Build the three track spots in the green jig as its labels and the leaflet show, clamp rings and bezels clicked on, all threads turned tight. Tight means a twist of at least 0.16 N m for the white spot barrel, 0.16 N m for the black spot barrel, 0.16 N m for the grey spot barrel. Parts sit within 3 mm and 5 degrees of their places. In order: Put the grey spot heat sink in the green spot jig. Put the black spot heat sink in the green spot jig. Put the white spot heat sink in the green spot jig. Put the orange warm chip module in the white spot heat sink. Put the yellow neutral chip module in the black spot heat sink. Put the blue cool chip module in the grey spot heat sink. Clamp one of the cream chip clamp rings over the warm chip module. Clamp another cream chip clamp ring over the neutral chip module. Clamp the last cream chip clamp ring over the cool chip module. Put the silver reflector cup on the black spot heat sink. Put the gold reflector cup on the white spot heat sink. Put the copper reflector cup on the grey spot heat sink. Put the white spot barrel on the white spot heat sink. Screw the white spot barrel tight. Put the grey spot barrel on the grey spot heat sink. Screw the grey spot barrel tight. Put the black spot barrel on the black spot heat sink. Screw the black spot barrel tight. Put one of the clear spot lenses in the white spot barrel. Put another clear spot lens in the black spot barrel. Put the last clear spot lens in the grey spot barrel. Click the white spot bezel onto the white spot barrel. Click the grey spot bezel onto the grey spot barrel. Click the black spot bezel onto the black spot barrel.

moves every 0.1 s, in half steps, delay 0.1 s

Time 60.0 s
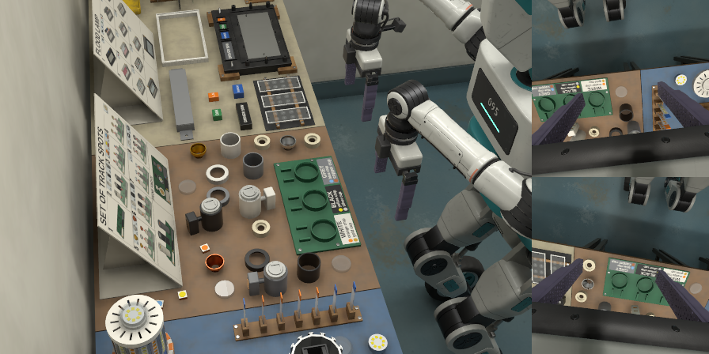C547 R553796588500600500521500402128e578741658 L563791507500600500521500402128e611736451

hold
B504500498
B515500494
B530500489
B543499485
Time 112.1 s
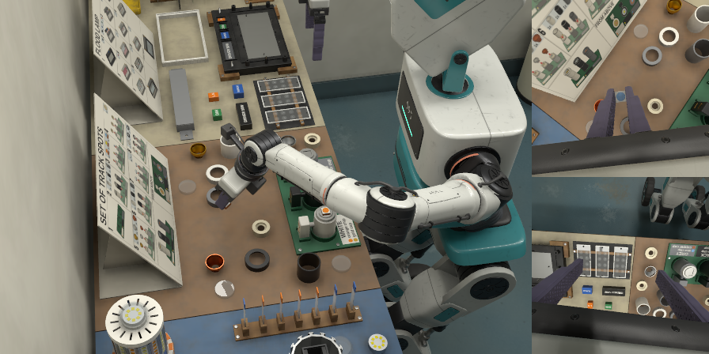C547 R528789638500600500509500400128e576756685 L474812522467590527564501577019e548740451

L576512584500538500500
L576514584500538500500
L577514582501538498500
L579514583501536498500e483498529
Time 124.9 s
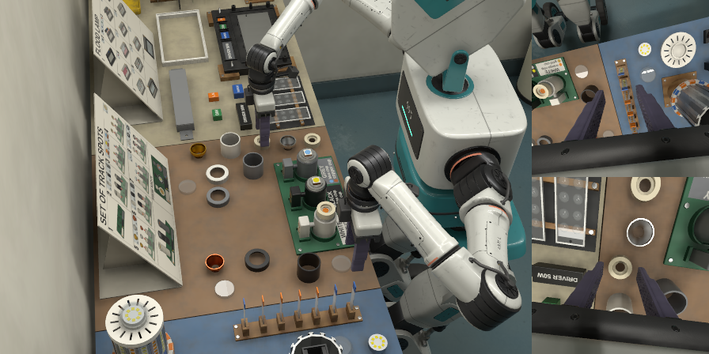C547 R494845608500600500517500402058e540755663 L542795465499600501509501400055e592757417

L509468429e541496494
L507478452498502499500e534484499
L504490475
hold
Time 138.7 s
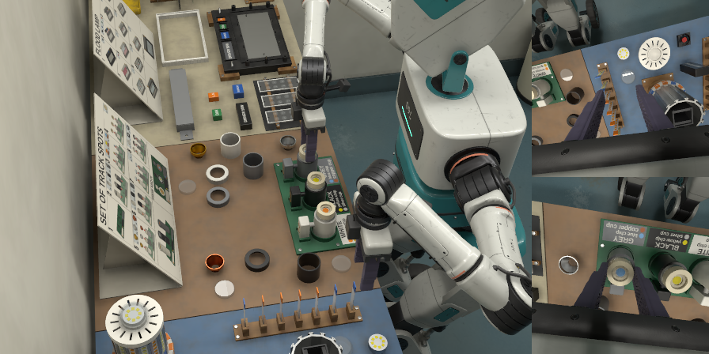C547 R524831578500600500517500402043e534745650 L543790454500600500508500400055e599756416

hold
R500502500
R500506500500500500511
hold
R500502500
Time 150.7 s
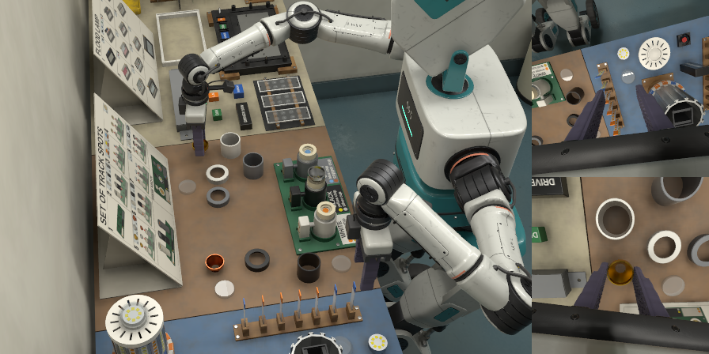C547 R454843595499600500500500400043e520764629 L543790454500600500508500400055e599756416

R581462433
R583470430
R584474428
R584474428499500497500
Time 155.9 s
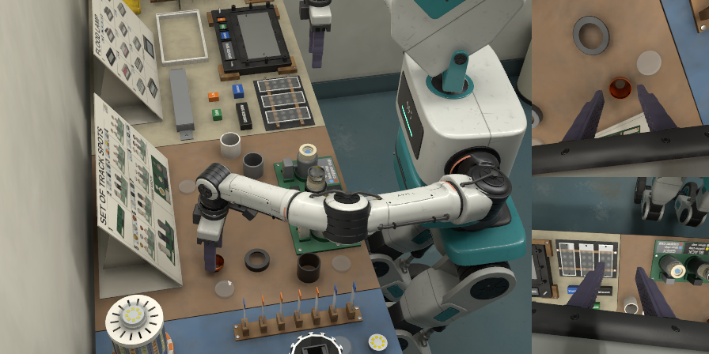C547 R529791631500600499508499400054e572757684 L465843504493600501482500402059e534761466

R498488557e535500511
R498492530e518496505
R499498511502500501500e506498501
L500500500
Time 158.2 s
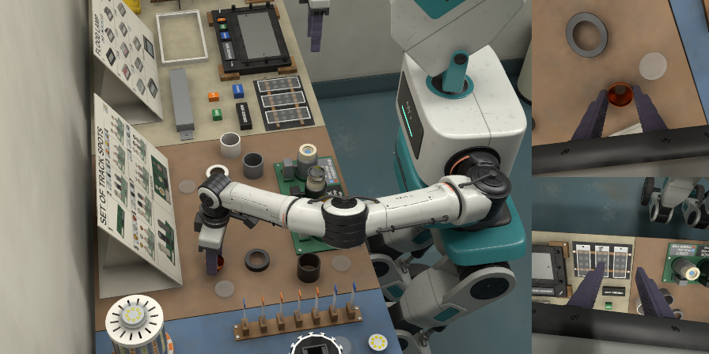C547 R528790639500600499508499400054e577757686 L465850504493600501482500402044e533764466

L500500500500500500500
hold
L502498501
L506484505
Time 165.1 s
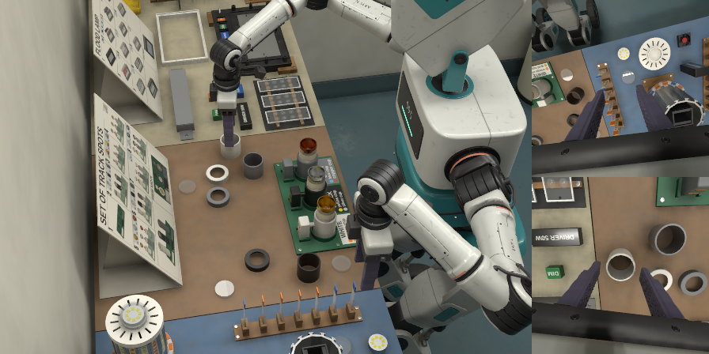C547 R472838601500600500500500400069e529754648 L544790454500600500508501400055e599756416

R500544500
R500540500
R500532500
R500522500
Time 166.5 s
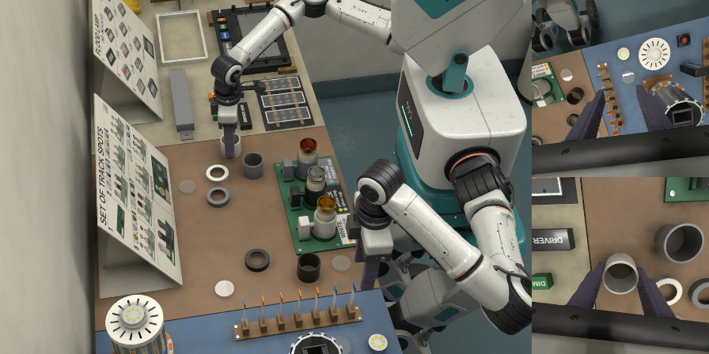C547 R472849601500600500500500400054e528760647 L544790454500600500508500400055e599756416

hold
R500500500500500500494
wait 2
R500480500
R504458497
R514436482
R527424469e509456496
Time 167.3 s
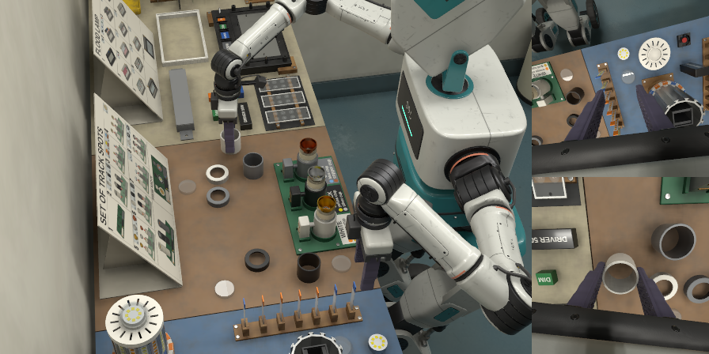C547 R473843601500600500500500400054e528758648 L544790454500600500508500400055e599756416

R541426451
R552438437
R559452429
R561462423
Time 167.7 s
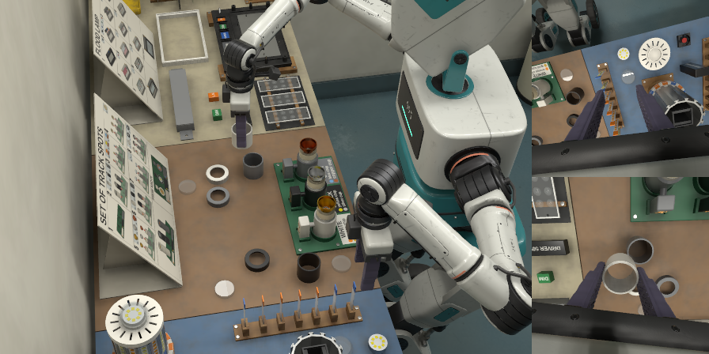C547 R482828589499600500500500400054e530749646 L544790454500600500508500400055e599756416

R565472421e498468465
R566476419
R568476420
R565476421
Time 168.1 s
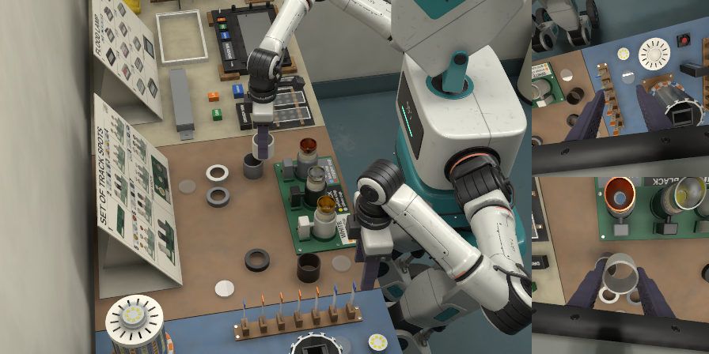C547 R498821570500600500500500400054e530741637 L544790454500600500508500400055e599756416

R565476421
R565476421e498472443
R566476419e500470437
R566476419e504474435
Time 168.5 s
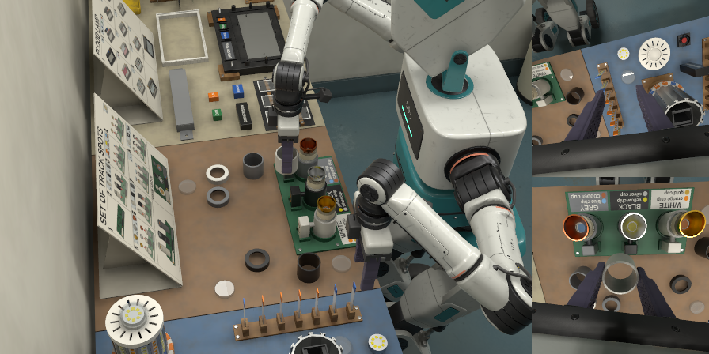C547 R511817555500600500500500400054e529736628 L544789454500600500508500400055e599756416

R565478421
R565480421
R564486423
R559496429
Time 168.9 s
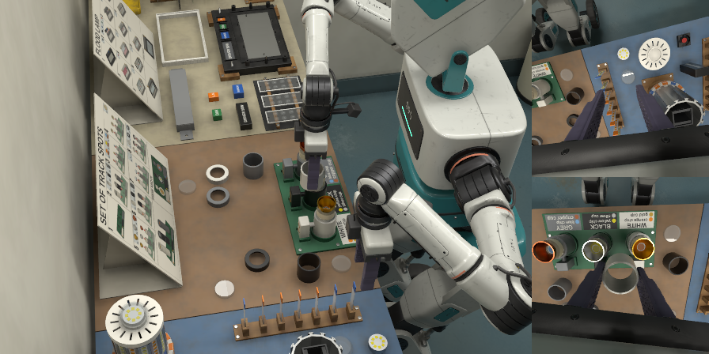C547 R527812535500600500500500400054e531731609 L544790454500600500508500400055e599756416

R539512455
R516526481e500502478
R503522495
R500508500
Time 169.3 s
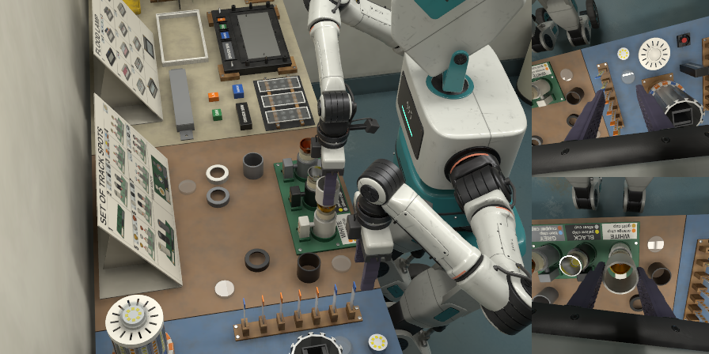C547 R532816529500600500500500400054e531731602 L544789454500600500508500400055e599756416

hold
hold
R500516500
R500532500
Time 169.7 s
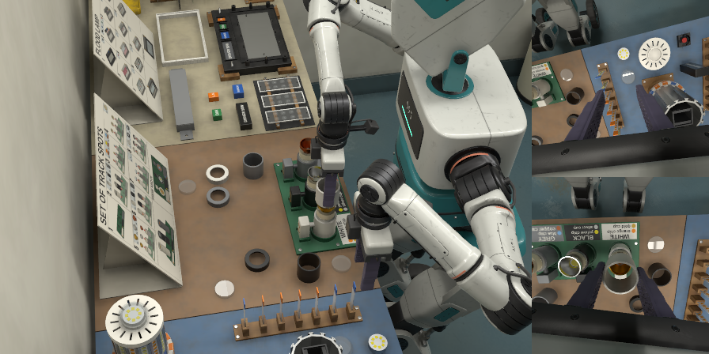C547 R532816529500600499500499400054e531731602 L544790454500600500508500400055e599756416

R499542502
R499544502
R500540500
R501532498
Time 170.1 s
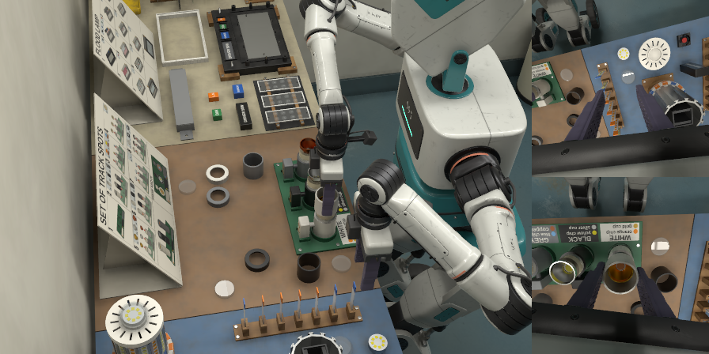C547 R532825529500600500500500400054e529734601 L544790454500600500508500400055e599756416

R500522500
R500512500
R500508500
hold
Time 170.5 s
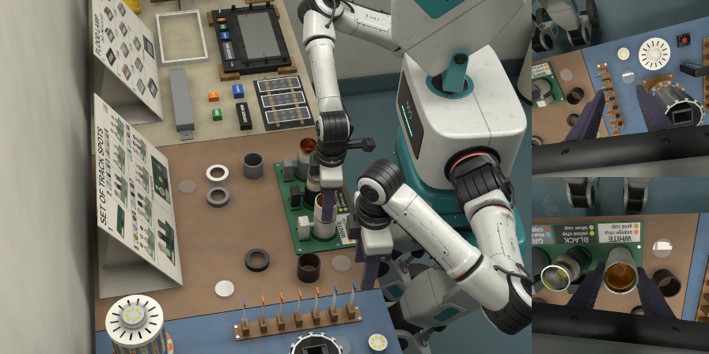C547 R532830529500600500500500400054e528737600 L544790454500600500508500400055e599756416

R500502500
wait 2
R499502502500528500500
R499502502500558500500e513480493
R500502500500584500500
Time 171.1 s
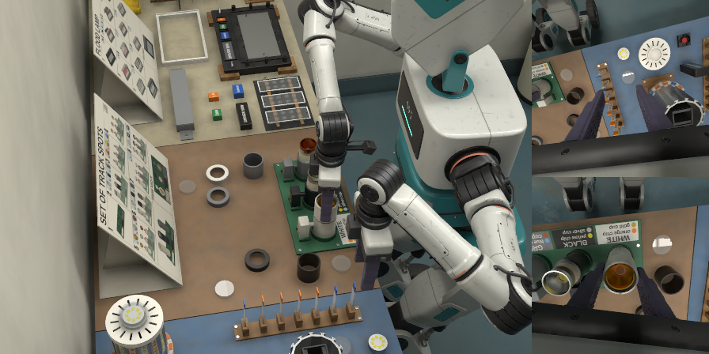C547 R532830529500600499485499401054e528736600 L544790454500600500508500400055e599756416

R502502501500600500500
R502502501500606500500e524468483
R502502501500606500500
R502504501500608500500e531466480
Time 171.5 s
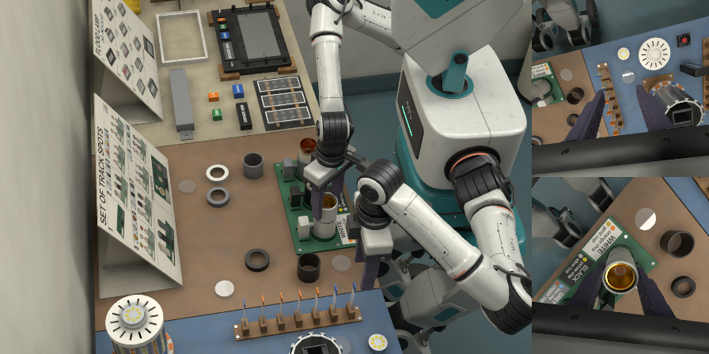C547 R532830529500600500417500445054e534728596 L544790454500600500508500400055e599756416

R502504501500608500500
R502504501500608500500
R502504501500606500500e535470475
R502504501500606500500
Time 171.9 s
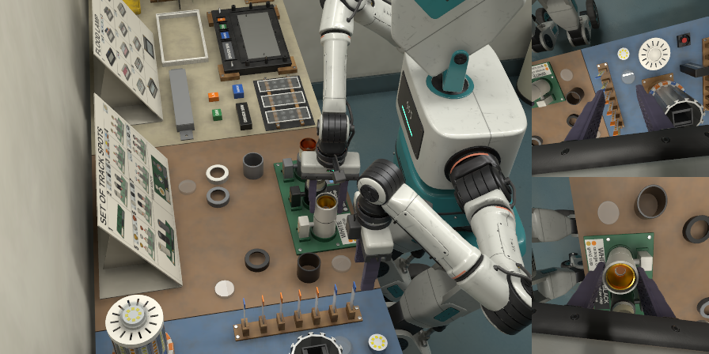C547 R532830529500600500401500513054e539723593 L544790454500600500508500400055e599756416

R500504500500608500500e526482480
R500504500500608500500e513492488
R500504500500608500500e504498496
R500504500500608500500e498502499
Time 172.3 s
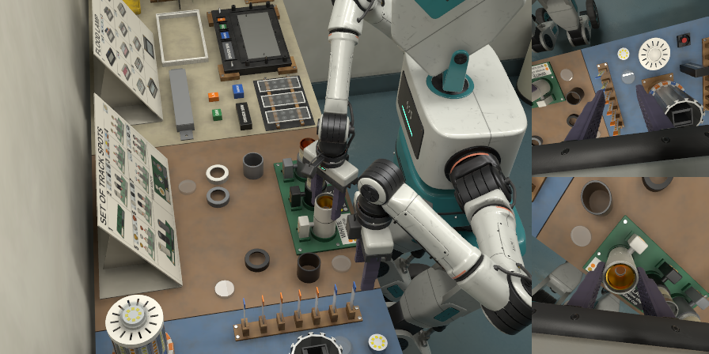C547 R532830529500600500441500581054e544719589 L544790454500600500508500400055e599756416

R500504500500608500500e501500498
R500504500498606499500e501500498
R501504498500606500500e500502500
R501504498500608500500e499502497
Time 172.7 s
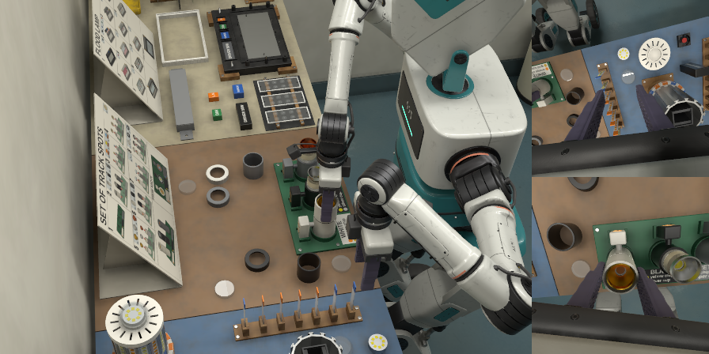C547 R532830529500600500517500598054e545719589 L544790454500600500508500400055e599756416

R500504500500608500500e501500498
R500504500498608499500e500500500
R500504500500600500500e508496493
R500504500500562500500
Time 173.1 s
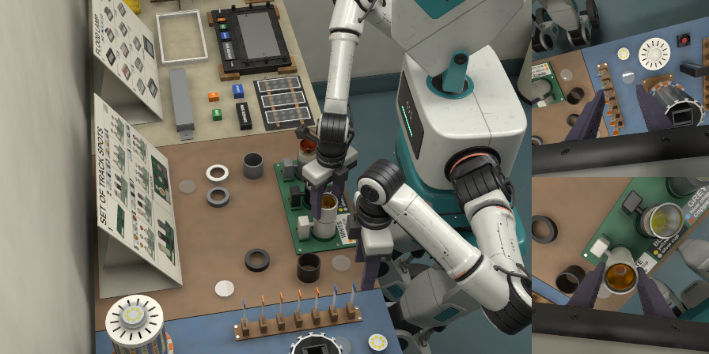C547 R532830529500600500583500556054e545719588 L544790454500600500508500400055e599756416

R500504500500522500500
hold
hold
R500500500500500500500
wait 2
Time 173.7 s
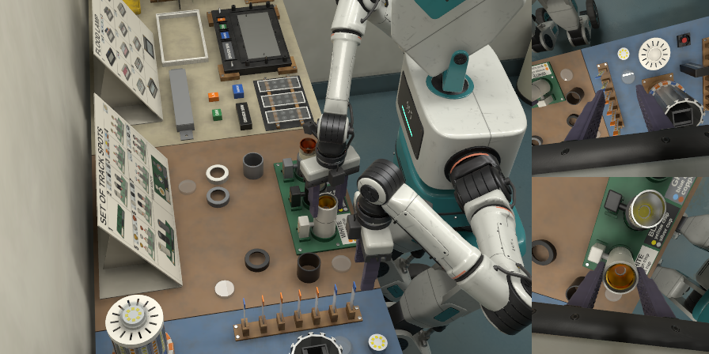C547 R532830529500600500592500539054e547718587 L544790454500600500508500400055e599756416

hold
R500500500500498500510
hold
hold
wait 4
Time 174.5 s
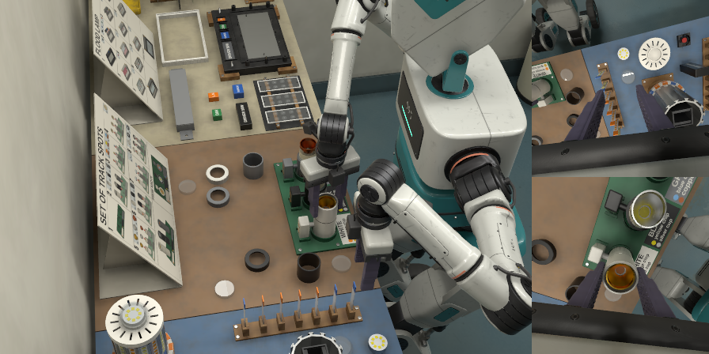C547 R532830529500600500592500539054e547718587 L544790454500600500508500400055e599756416

hold
hold
hold
R500500500500490500500
R500502500500464500500
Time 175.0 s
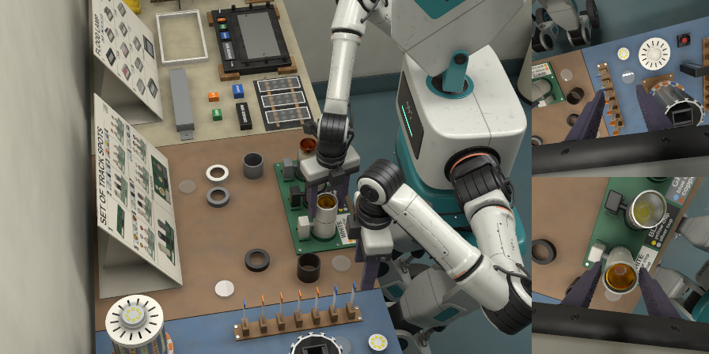C547 R532830529500600500592500539064e547718587 L544790454500600500508500400055e599756416

R500504500500434500500
R500502500500406500500
R502500501500390500500
R500500500500384500500
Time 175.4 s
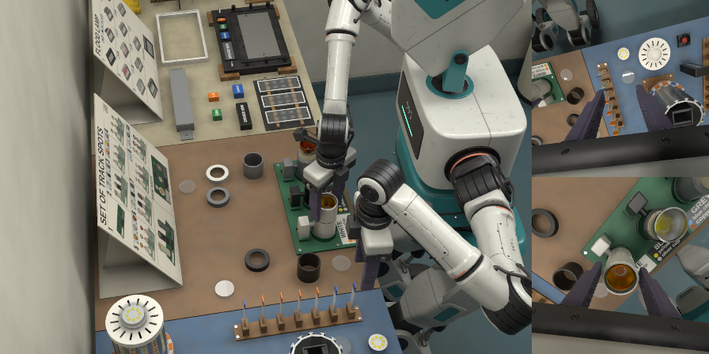C547 R532830529500600500565500576064e542721591 L544790454500600500508500400055e599756416

R500500500500382500500
R500500500500382500500
R499500502500384500500
R500500500500384500500
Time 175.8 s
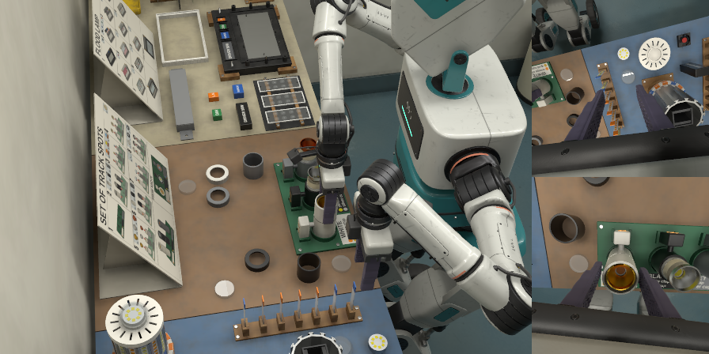C547 R532830529500600500482500598064e534729596 L544790454500600500508500400055e599756416

R500500500500382500500
R498500499500382500500e480530512
R500500500500384500500
R500498500500384500500
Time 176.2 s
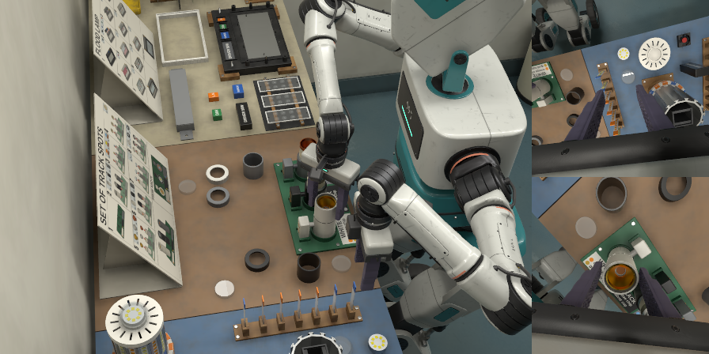C547 R532830529500600500413500549064e528736599 L544790454500600500508500400055e599756416

R500500500500382500500
R500500500500382500500e487528509
R500500500500382500500
R500500500500382500500
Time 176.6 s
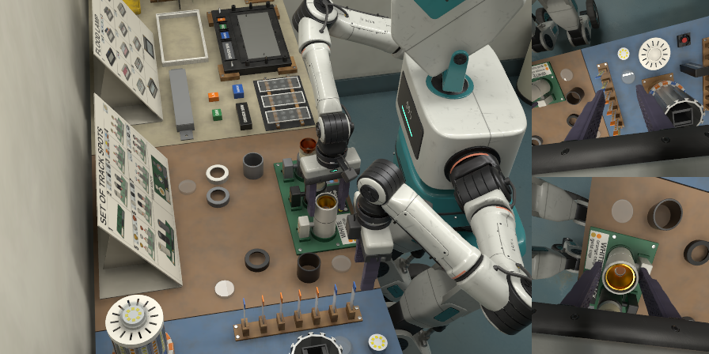C547 R532830529500600500407500463064e525743601 L544790454500600500508500400055e599756416

R500502500500382500500
R500502500502384501500e493520501
R500500500502384501500
R500500500500382500500
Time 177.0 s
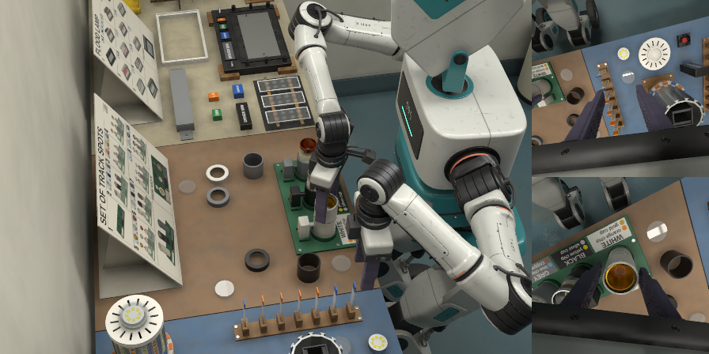C547 R532830529500600500469500405064e522749602 L544790454500600500508500400055e599757416

R500500500500382500500
R500500500500382500500e496516500
R500500500502400501485
R500500500502446501500
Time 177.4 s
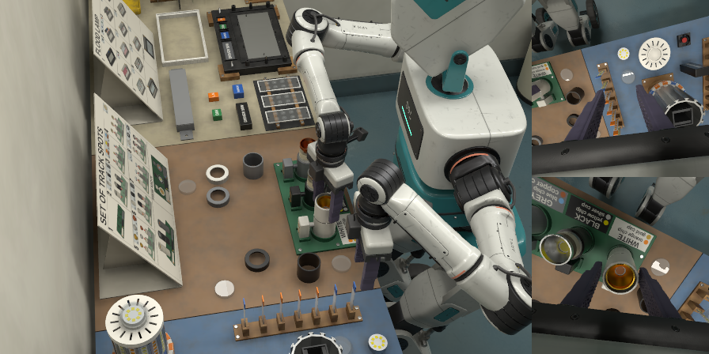C547 R532830529500600500562500422064e521754603 L544789454500600500508500400055e599756416

R500500500500484500500
R500500500
hold
hold
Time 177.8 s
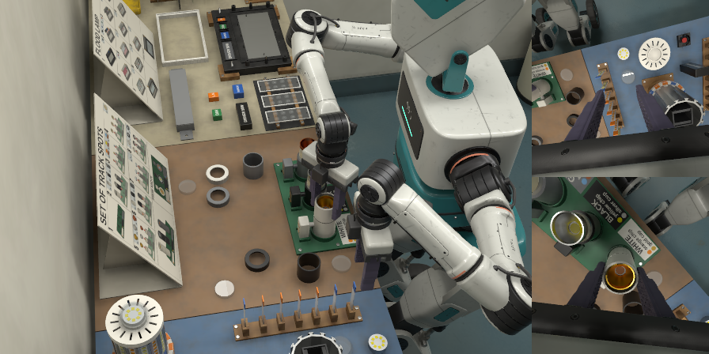C547 R532830529500600500573500432054e521754603 L544790454500600500508500400055e599756416

R500500500500512500494
R500500500500536500500
R500502500500564500500
R500502500500592500500
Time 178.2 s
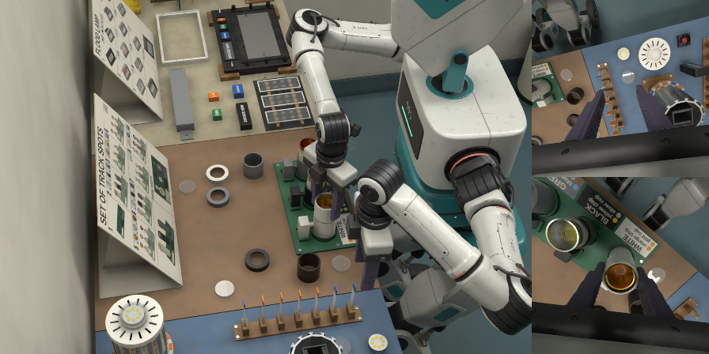C547 R532830529500600500553500415054e521753603 L544790454500600500508500400055e599756416

R500502500500608500500
R500502500498614499500e507476499
R500502500498616499500
R500502500500616500500
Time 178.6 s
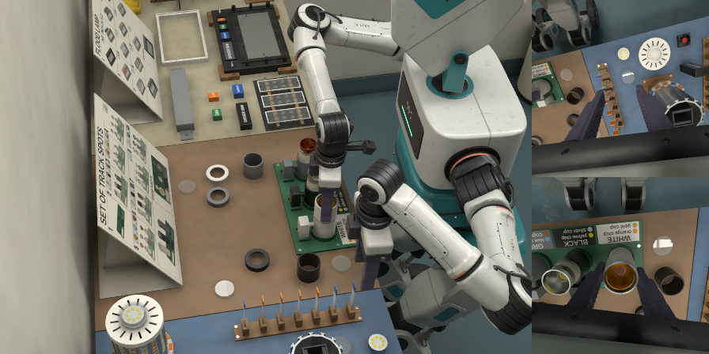C547 R532830529500600500483500402054e522750602 L544790454500600500508500400055e599756416

R500504500500614500500
R500504500500614500500e511472496
R500504500500616500500
R500504500500616500500
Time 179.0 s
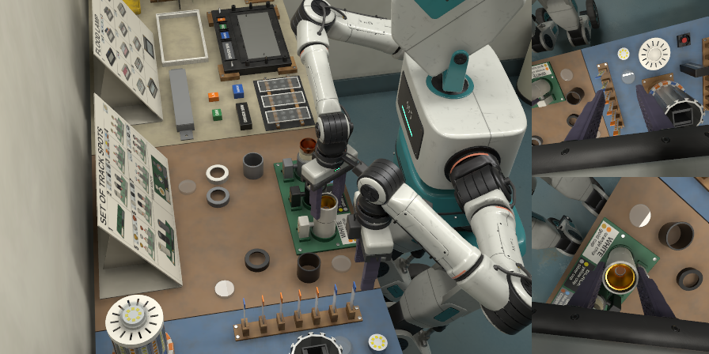C547 R532830529500600500409500459054e525743601 L544790454500600500508500400055e599756416

R500504500500614500500
R500504500500614500500
R500504500500616500500e519466489
R500504500500616500500
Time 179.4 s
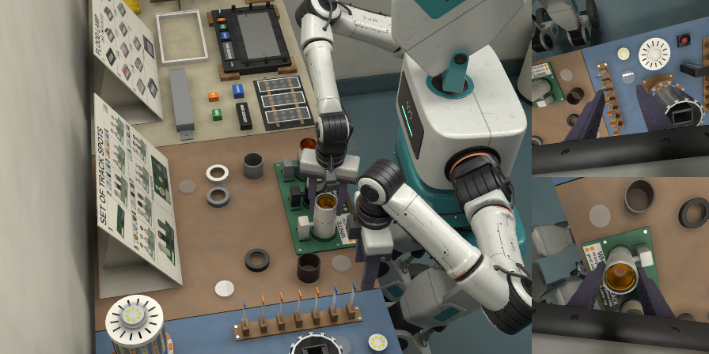C547 R532830529500600500410500543054e528737600 L544790454500600500508500400055e599756416

R500504500500614500500
R500504500500614500500
R500504500500614500500
R500504500500616500500
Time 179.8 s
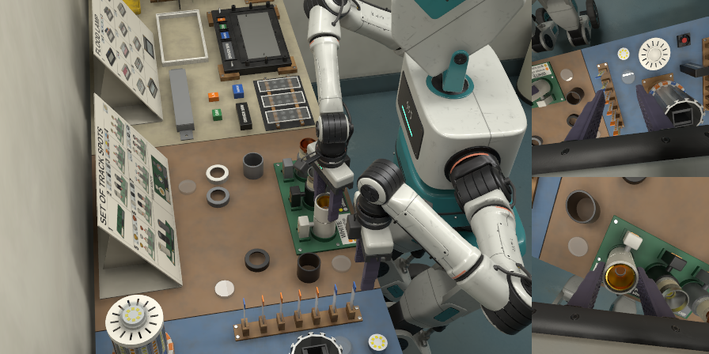C547 R532830529500600500464500593054e531732598 L544790454500600500508500400055e599756416

R500504500500616500500
R500504500500614500500e535464475
R500504500500614500500
R500504500500614500500
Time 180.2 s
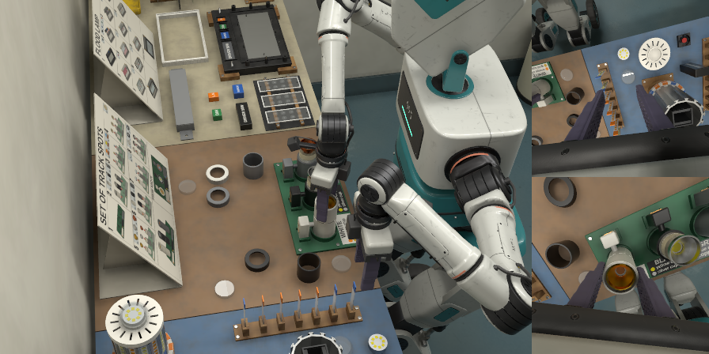C547 R532830529500600500547500588054e537725594 L544789454500600500508500400055e599756416

R500504500500614500500
R500504500500616500500
R500504500500598500500
R500504500502552501500
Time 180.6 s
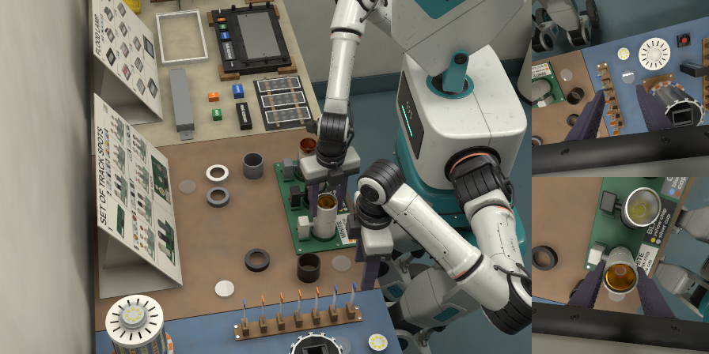C547 R532830529500600499597500522054e546718588 L544790454500600500508500400055e599756416

hold
R500504500500502500500
hold
hold
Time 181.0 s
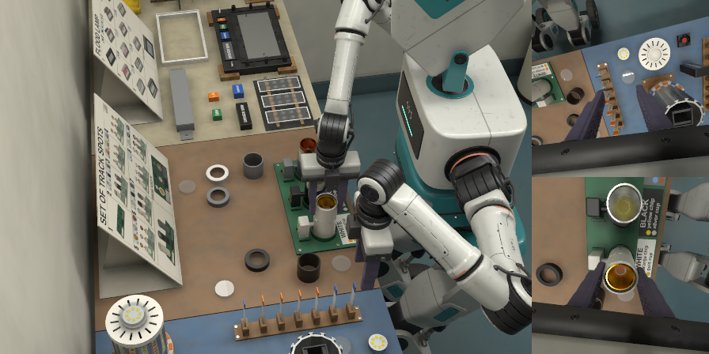C547 R532830529500600499600500508054e549716586 L544790454500600500508500400055e599756416

R500500500500500500500
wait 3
R500500500500498500510
hold
R500500500500500500500
hold
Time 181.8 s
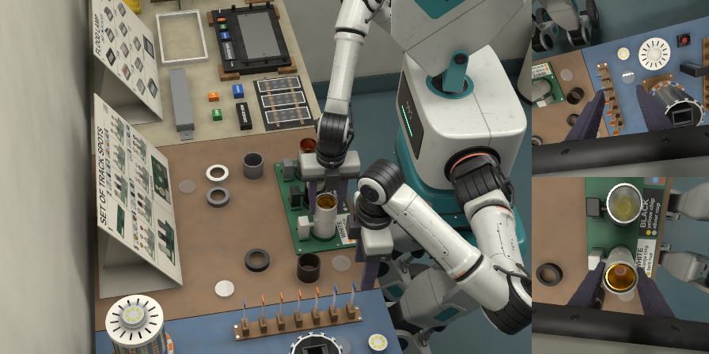C547 R532830529500600499600500508054e549716586 L544790454500600500508500400055e599756416

hold
hold
R500500500500492500500
R500502500500468500500
